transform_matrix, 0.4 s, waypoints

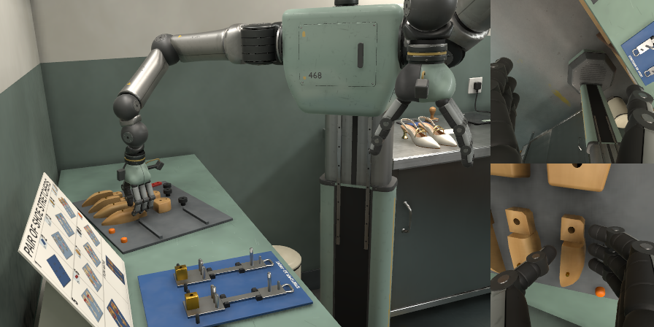R 266 -588 901, -5 -16 -99, 30 94 -17, 37, tips 0 -28 145, 23 27 146, 0 27 146, -23 27 146. L 498 255 1208, 0 0 -100, 0 -100 0, 126, tips 0 76 145, 23 -74 147, 0 -74 147, -23 -74 147. Base. Camera 1325 354 1429, -85 -45 -29, -45 89 -4
right matrix: -0.953 0.297 -0.050 0.266 0.302 0.940 -0.161 -0.588 -0.001 -0.169 -0.986 0.901; gripper: 0.037; thumb: 0.000 -0.028 0.145; index: 0.023 0.027 0.146; middle: 0.000 0.027 0.146; ring: -0.023 0.027 0.146
left matrix: 1.000 0.000 -0.002 0.498 0.000 -1.000 0.001 0.255 -0.002 -0.001 -1.000 1.208; gripper: 0.126; thumb: 0.000 0.076 0.145; index: 0.023 -0.074 0.147; middle: 0.000 -0.074 0.147; ring: -0.023 -0.074 0.147
base: 0.000 0.000 0.000

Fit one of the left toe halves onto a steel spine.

right matrix: -0.954 0.297 -0.050 0.267 0.301 0.940 -0.161 -0.588 0.000 -0.168 -0.986 0.887; thumb: 0.000 -0.028 0.144
left matrix: 1.000 0.000 -0.001 0.498 0.000 -1.000 0.000 0.254 -0.001 0.000 -1.000 1.208
